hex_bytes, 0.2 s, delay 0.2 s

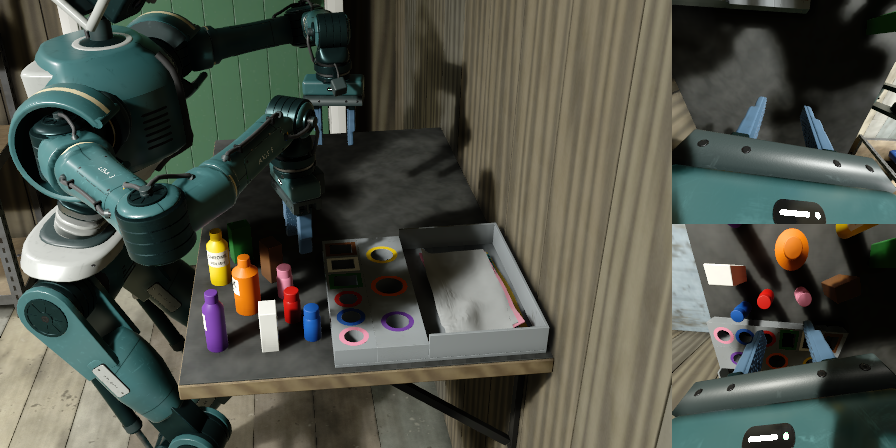R -81 648 1088, 1 100 0, -38 0 92, 52. L -19 603 1380, 0 100 0, -99 0 10, 49. Base. Camera 1608, -2 50 87, 100 3 0

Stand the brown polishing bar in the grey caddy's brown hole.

8008008008008008008668008008008008008008EA800800800
